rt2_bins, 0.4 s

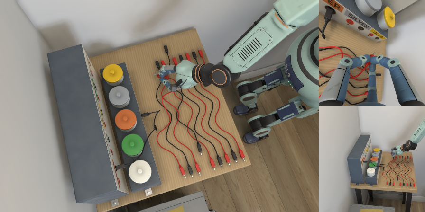R 575 -45 106, 66 -43 -62, -21 -90 39, 3, tips 0 -12 145, 3 1 141, -11 7 146. Camera 668 385 1026, -6 -33 -94, -97 22 -2

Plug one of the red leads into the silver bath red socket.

0 143 157 111 126 127 209 255 128 130 127 126 126 126 130 126 127
